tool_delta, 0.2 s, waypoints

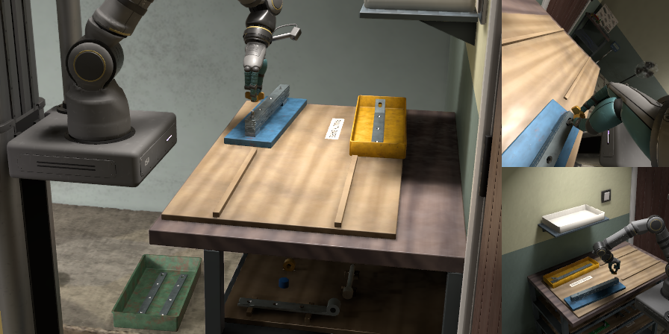R 11 503 1798, 0 100 0, -33 0 -94, 5, tips 13 26 104, 14 51 105, 5 38 53. Base. Camera 622, 0 35 94, 100 0 0

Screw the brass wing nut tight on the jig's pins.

R494503505500500511495t501507499i501493498m500500501 B500500500
